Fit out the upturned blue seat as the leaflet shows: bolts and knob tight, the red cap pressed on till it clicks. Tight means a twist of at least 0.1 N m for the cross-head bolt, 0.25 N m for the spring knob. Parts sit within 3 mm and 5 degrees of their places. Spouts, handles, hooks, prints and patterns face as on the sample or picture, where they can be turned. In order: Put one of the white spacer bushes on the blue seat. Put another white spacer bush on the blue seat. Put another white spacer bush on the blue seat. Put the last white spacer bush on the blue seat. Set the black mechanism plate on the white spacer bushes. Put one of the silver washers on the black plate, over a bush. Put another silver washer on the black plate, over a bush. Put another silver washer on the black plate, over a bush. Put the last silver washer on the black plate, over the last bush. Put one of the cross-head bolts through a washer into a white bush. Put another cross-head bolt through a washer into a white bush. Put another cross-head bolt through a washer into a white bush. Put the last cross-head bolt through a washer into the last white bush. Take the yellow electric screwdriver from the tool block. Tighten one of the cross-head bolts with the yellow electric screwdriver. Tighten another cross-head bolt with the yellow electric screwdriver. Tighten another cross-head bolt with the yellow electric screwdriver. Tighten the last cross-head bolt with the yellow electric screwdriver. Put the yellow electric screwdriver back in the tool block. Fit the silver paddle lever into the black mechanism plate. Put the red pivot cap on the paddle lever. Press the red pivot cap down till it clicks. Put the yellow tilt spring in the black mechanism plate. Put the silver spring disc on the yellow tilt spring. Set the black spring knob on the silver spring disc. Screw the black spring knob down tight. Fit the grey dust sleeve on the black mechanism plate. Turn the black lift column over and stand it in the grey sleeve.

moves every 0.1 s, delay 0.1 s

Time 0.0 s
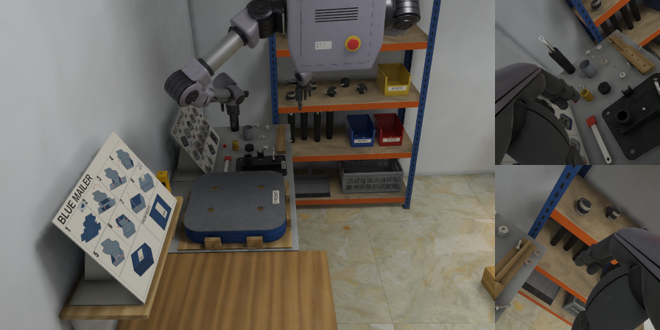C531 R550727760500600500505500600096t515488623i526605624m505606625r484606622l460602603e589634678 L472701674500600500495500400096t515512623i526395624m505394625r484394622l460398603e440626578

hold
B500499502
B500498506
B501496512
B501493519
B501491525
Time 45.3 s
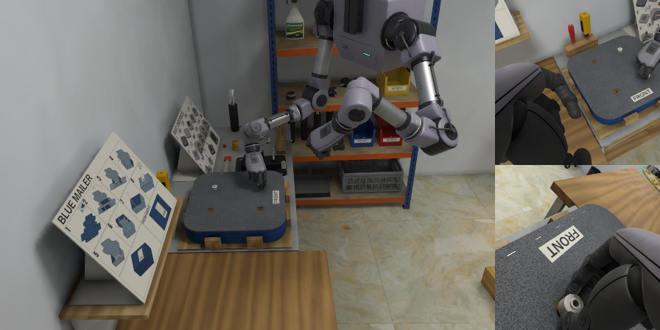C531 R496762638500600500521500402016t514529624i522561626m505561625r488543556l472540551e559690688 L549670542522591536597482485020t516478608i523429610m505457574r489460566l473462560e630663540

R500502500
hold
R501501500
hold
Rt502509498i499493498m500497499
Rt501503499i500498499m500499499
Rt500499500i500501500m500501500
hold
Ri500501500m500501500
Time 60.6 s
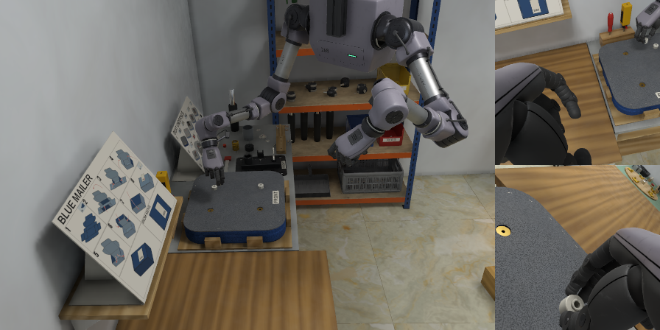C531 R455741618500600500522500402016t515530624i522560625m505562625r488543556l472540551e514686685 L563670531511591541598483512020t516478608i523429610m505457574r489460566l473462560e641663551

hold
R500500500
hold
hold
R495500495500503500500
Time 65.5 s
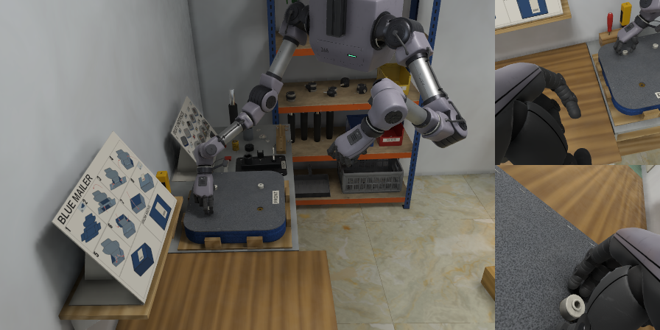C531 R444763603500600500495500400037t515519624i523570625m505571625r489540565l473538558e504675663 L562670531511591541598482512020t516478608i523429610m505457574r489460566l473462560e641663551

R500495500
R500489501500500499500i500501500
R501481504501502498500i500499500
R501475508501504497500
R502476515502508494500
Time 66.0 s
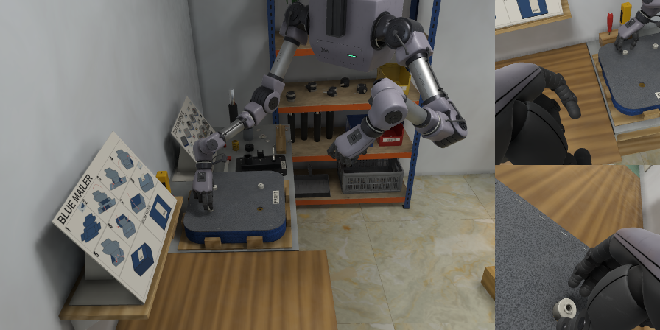C531 R445756604501600501493501400033t515523625i523571625m505571625r489540566l473538559e506678666 L562670531511591541598483512020t516478608i523429610m505457574r489460566l473462560e641663551

R502480522504511491500
R502486526505513490500
R502491527505515490500
R503496527505515490500
R503499527505515490500
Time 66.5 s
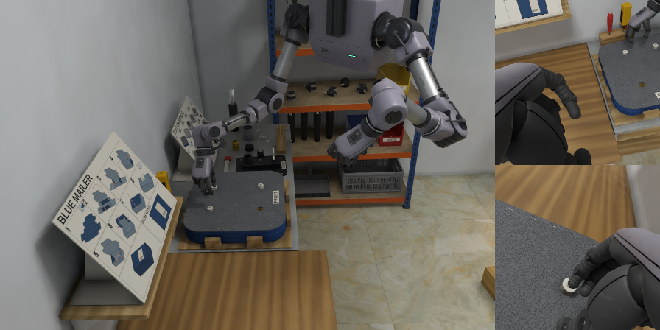C531 R447748615516599505473509404033t515523625i523571625m505571625r489540566l473538559e511684677 L562670531511591541598483512020t516478608i523429610m505457574r489460566l473462560e641663551

R502500527506515490500
R503501528506516490500
R503501527505515491500
R503501528505515491500
R503501528505515491500
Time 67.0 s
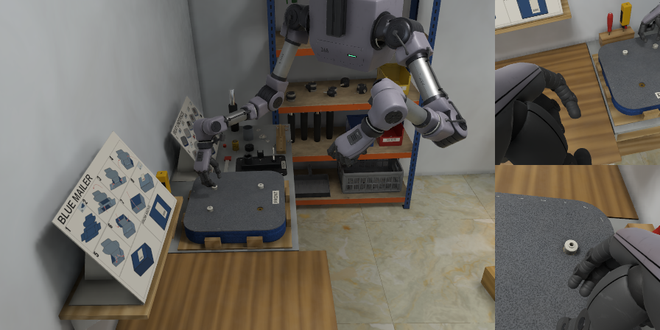C531 R450748631537593506449526418033t515523625i523571625m505571625r489540566l473538559e512686688 L563670531511591541598482512020t516478608i523429610m505457574r489460566l473462560e641663551

R503501528506515491500
R503501529506516490500
R503500529506516491500
R503501529506516492500
R504501529506516493500
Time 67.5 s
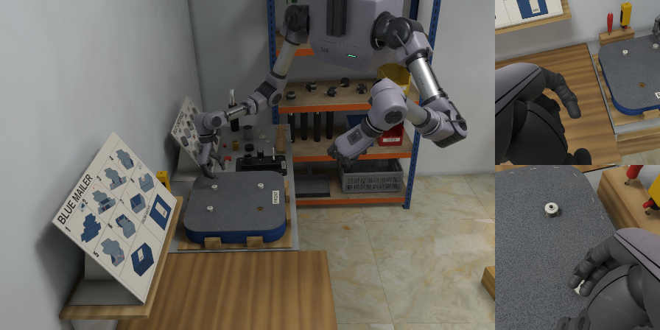C531 R452748646554584501433543439033t515523625i523571625m505571625r489540566l473538559e512686700 L562670531511591541598483512020t516478608i523429610m505457574r489460566l473462560e641663551

R504501529506516493500
R504500528506516493500
R504500528507516494500
R504501529507516494500
R504501529506516494500
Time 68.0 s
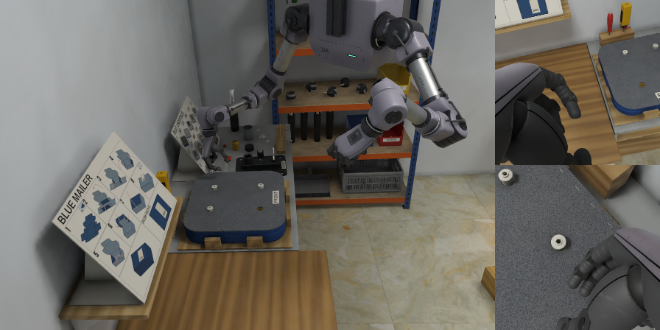C531 R455748660562578494426557465033t515523625i523571625m505571625r489540566l473538559e513684714 L562670531511591541598483512020t516478608i523429610m505457574r489460566l473462560e641663551

R503501530507516494500
R504500529507516494500
R504500529507516494500
R505501530507516494500
R504501530507516495500
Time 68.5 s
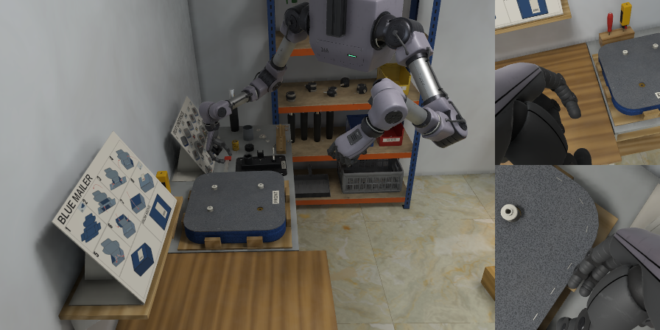C531 R458748675567572483427568495033t515523625i523571625m505571625r489540566l473538559e513680727 L562670531511591541598483512020t516478608i523429610m505457574r489460566l473462560e641663551

R504500527506515496500
R504500523506513496500
R503500519505511497500
R503500515504508498500
R501500508503504499500
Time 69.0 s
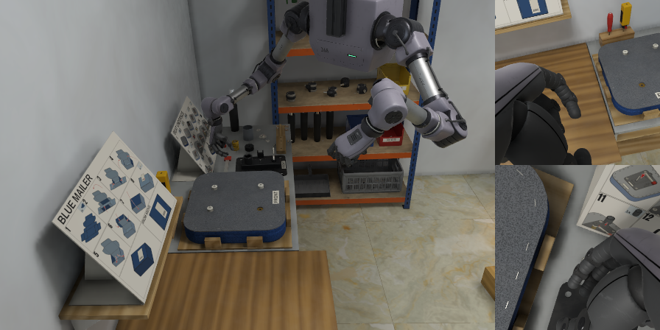C531 R461748689567569472435572523033t515523625i523571625m505571625r489540566l473538559e513674738 L562670531511591541598483512020t516478608i523429610m505457574r489460566l473462560e641663551

R500500503
hold
hold
hold
hold
B497497499
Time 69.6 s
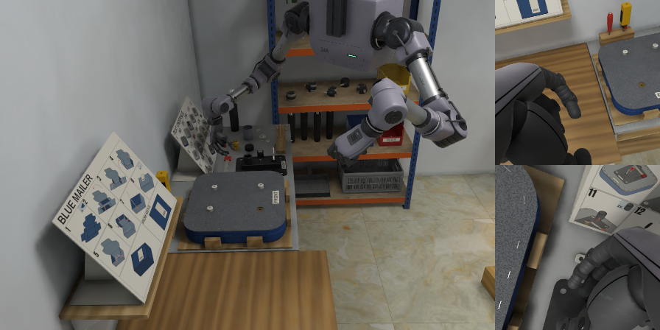C531 R461748691567569472436572526033t515523625i523571625m505571625r489540566l473538559e513673739 L562670531511591541598482512020t516478608i523429610m505457574r489460566l473462560e641663551

B488488498
B477476497
B469467496
B467465496
B470469496
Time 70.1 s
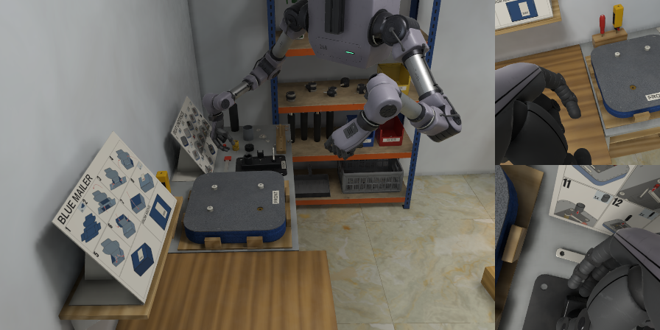C531 R461748704567569472436572526033t515523625i523571625m505571625r489540566l473538559e514673752 L562671543512591541598482511020t516478608i523429610m505457574r489460566l473462560e640663562

B479479497
B491490499
hold
hold
hold
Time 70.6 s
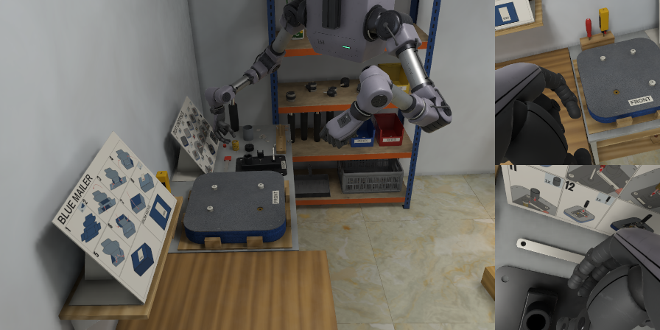C531 R462748719566569471436572527033t515523625i523571625m505571625r489540566l473538559e515673766 L561671557512591540598483510020t516478608i523429610m505457574r489460566l473462560e640663575

hold
R500500500
hold
hold
R501500506502503500500t500499500i500501500m500501500
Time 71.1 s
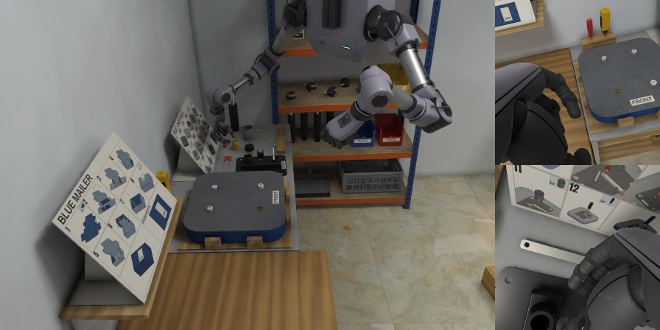C531 R462748718566569471436572527033t515523625i523571625m505571625r489540566l473538559e515673766 L561670557512591540598482510020t516478608i523429610m505457574r489460566l473462560e640663575

R503500513504507500500t500495500i500505500m500505500
R504500519505510499500
R505499523506512499500i500503500
R505499526507514499500m500501500
R506500528508516499500
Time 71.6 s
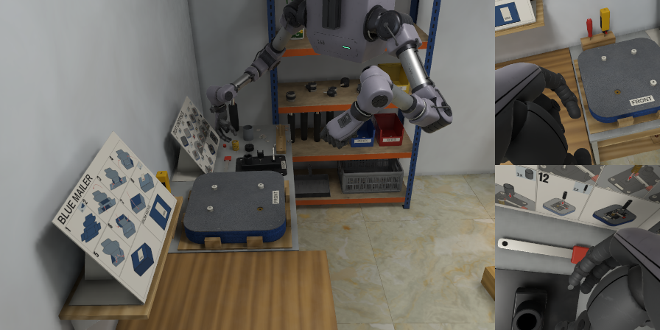C531 R463748725563571467442571540042t515518625i523575625m505575625r489540566l473538559e516669772 L561670557512591540598483510020t516478608i523429610m505457574r489460566l473462560e640663575

R506500529509516499500
R506500529509516499500
R506499529508516499500
R506499529508516499500
R506499529509516499500
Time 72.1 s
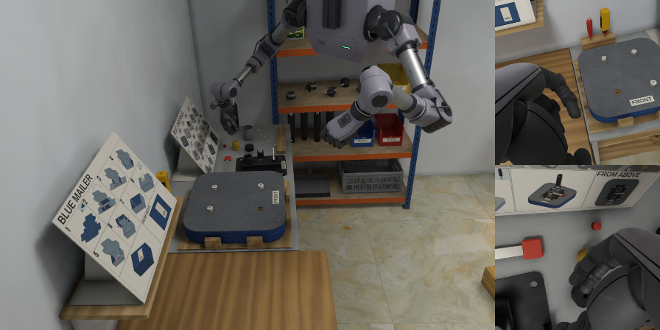C531 R466748739554575462457564564042t515518625i523575625m505575625r489540566l473538559e516658782 L561670557512591540598483510020t516478608i523429610m505457574r489460566l473462560e640663575

R506500528509515500500
R506500529509515501500
R506499529509515501500
R506499529509515501500
R507499529510515502500
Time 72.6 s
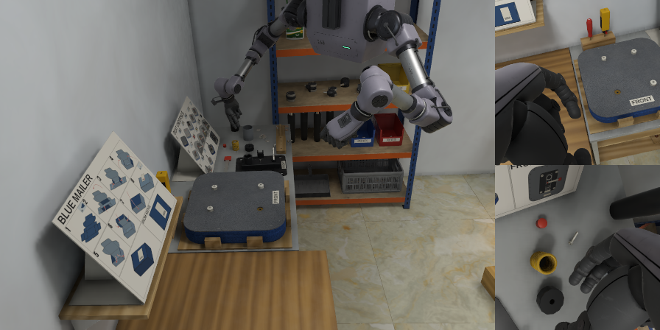C531 R470748756542582460481551584042t515518625i523575625m505575625r489540566l473538559e514647789 L561670557512591541598483510020t516478608i523429610m505457574r489460566l473462560e640663575

R507499528510515502500
R507499528510514503500
R506499529510515503500
R506499528510515503500
R506499528510515503500
